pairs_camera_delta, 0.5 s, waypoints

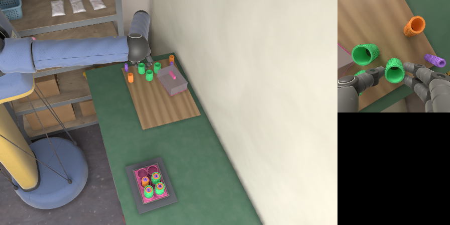R -171 -301 1980, -6 59 81, -94 -30 15, 36, tips 0 -30 177, 15 29 178, -15 29 178. Camera 2363, 5 -59 -81

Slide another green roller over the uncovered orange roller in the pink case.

position x=+1 y=-8 z=-12 grip=-18 thumb thumb_x=+0 thumb_y=+18 thumb_z=-6 index index_x=+0 index_y=-14 index_z=-4 middle middle_x=+0 middle_y=-13 middle_z=-4
